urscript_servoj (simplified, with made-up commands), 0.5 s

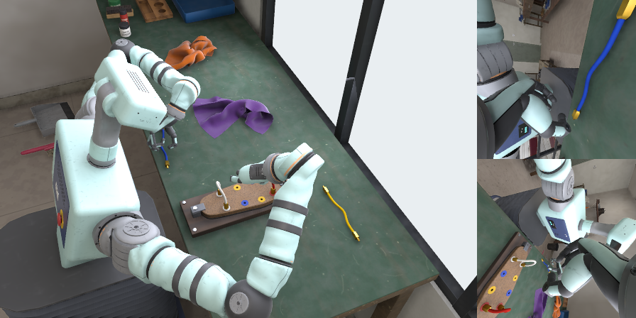R joints 95 82 -37 102 -68 119 34, 436 -191 256, 22 53 -82, -92 38 0, 15, tips 14 20 90, 14 59 92, 5 37 62. L joints 73 87 -50 136 -70 101 12, 300 176 47, -9 -57 -82, 99 -15 0, 15, tips 15 -20 91, 14 -59 92, 6 -37 63. Torso joints 99. Base. Camera 149 -820 1084, 25 62 -74, 93 -38 0
right: servoj([1.6560, 1.4338, -0.6395, 1.7748, -1.1788, 2.0779, 0.5984])
right: rq_move(209)
right: set_thumb([0.014, 0.020, 0.090])
right: set_index([0.014, 0.059, 0.092])
right: set_middle([0.005, 0.037, 0.062])
left: servoj([1.2687, 1.5104, -0.8696, 2.3706, -1.2268, 1.7585, 0.2072])
left: rq_move(207)
left: set_thumb([0.015, -0.020, 0.091])
left: set_index([0.014, -0.059, 0.092])
left: set_middle([0.006, -0.037, 0.063])
set_torso([0.099])
set_base([0.000, 0.000, 0.0000])

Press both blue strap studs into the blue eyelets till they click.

right: rq_move(207)
right: set_thumb([0.013, 0.020, 0.090])
right: set_index([0.014, 0.059, 0.091])
right: set_middle([0.005, 0.037, 0.061])
left: servoj([1.2549, 1.4536, -0.9028, 2.3674, -1.2777, 1.7325, 0.2309])
left: set_thumb([0.014, -0.020, 0.091])
left: set_index([0.014, -0.058, 0.091])
left: set_middle([0.006, -0.037, 0.062])
